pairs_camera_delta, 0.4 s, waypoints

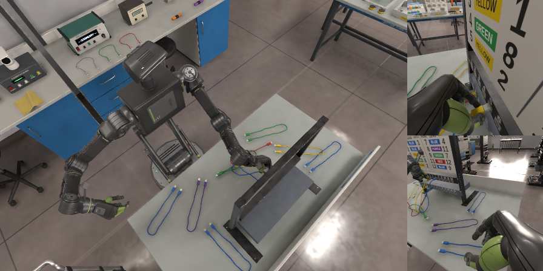R -364 300 1047, 43 -8 90, 79 51 -33, 14, tips 15 26 124, 15 68 125, 7 43 74, -10 41 66, -22 39 59. L 329 194 1167, 41 78 48, -74 59 -32, 3, tips 16 -34 124, 16 -58 126, 6 -45 62, -10 -43 56, -22 -42 51. Base. Camera 1322, -6 -49 -87

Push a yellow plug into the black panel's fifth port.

R: position x=+0 y=+0 z=+0 grip=-1 thumb thumb_x=+0 thumb_y=+0 thumb_z=+0 index index_x=+0 index_y=+0 index_z=+0 middle middle_x=+0 middle_y=+0 middle_z=+0 ring ring_x=+0 ring_y=+0 ring_z=+0 little little_x=+0 little_y=+0 little_z=+0 | L: position x=+2 y=+2 z=+0 rotation rx=+0.0 ry=-0.1 rz=+0.0 grip=-3 thumb thumb_x=+1 thumb_y=-11 thumb_z=-4 index index_x=+2 index_y=+12 index_z=-4 ring ring_x=+0 ring_y=+0 ring_z=+0 little little_x=+1 little_y=+1 little_z=+1 | base forward=+0 left=+0 turn_left=+0.0
